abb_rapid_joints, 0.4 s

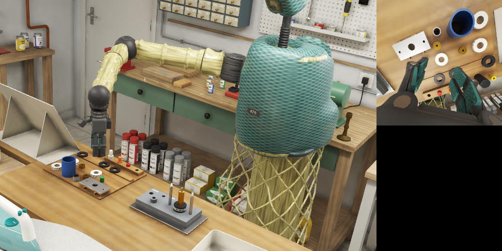R joints 97 60 75 102 -88 -81 -106, 740 -371 134, 0 0 -100, -54 -84 0, 60. Torso joints 685. Camera 1878 1053 1042, -70 -59 -39, -67 74 9
MoveAbsJ [97.3,60.0,75.1,101.6,-87.9,-80.9,-106.4], vmax, fine, tool0;
g_MoveTo 60.4;
Set_torso [685.0];

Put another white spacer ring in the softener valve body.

MoveAbsJ [91.9,59.6,74.3,100.1,-91.7,-76.4,-107.7], vmax, fine, tool0;
Set_torso [690.8];
